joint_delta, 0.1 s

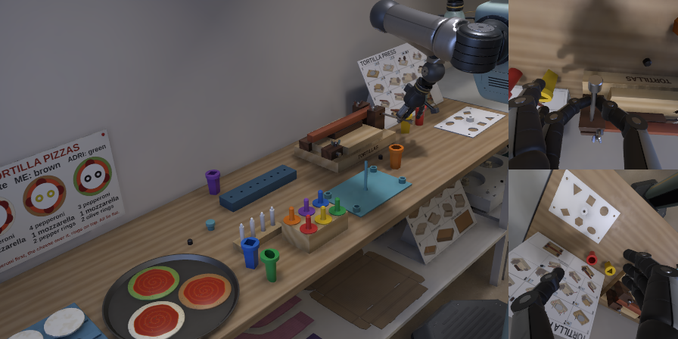R joints 135 57 -130 113 -81 21 10, 473 -354 320, 0 0 -100, -64 77 0, 90, tips 0 -54 145, 23 53 146, 0 53 146, -23 53 147. L joints 97 -9 -120 101 -67 -26 110, 487 -75 122, 49 -1 -87, 1 100 0, 3, tips 0 11 144, 23 -77 145, 0 -9 146, -23 -77 145. Torso joints 871. Base. Camera -593 1542 949, 68 -56 -47, -66 -74 -8

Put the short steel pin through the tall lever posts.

R500501500501500500500500t500500500i500501500m500500500r500500500 L499506500494509508480497t500492496i500500500m500515493r500499500 B500500500
